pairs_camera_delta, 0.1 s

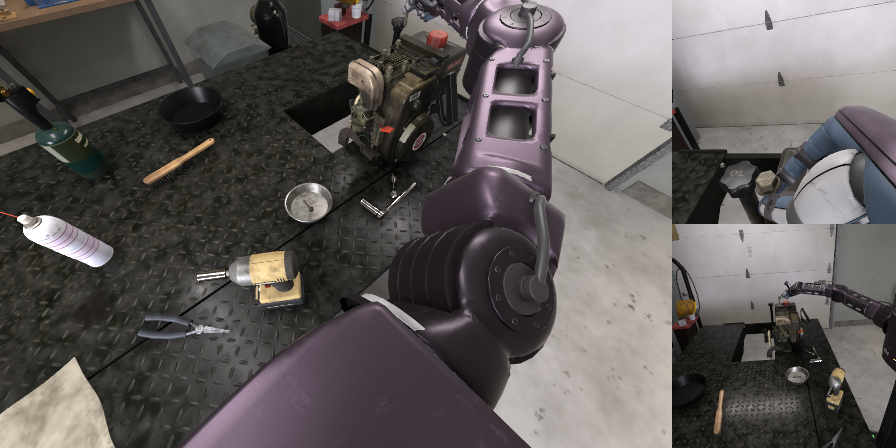R 185 -541 608, -41 -25 88, 85 -45 27, 0, tips 13 31 104, 13 46 106, 5 36 57, -8 34 51, -18 34 46. Base. Head -44 59. Camera 639, 0 -51 -86

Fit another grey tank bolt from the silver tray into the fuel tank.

position x=+1 y=-1 z=+3 rotation rx=-0.1 ry=+0.0 rz=+0.1 grip=+1 thumb thumb_x=+1 thumb_y=+6 thumb_z=-2 index index_x=+1 index_y=-6 index_z=-2 middle middle_x=+0 middle_y=+0 middle_z=+0 ring ring_x=+0 ring_y=+0 ring_z=+0 little little_x=+1 little_y=+0 little_z=-1 | base forward=+5 left=+18 turn_left=-2.5
